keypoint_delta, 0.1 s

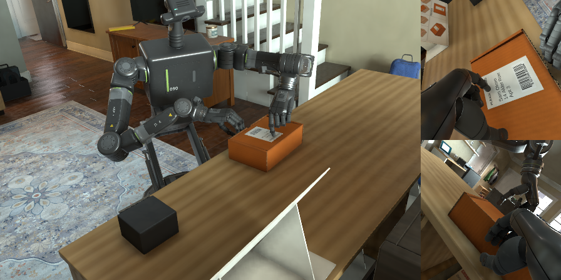R 60 678 1297, 55 83 -10, 82 -56 -14, 20, tips 15 29 125, 20 64 125, 4 64 126, -13 64 121, -28 66 109. L 204 625 1222, 9 98 15, 50 -17 85, 49, tips 15 -3 124, 15 -91 125, 6 -43 75, -10 -40 66, -22 -39 60. Base. Camera 728, -3 48 88, 100 6 0

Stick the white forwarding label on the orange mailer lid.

R500500500t500500500i500500500r500501500l500500500 L489504509503498504498500496t500500500i500500500m500500499r500500499l500500499 B500500500
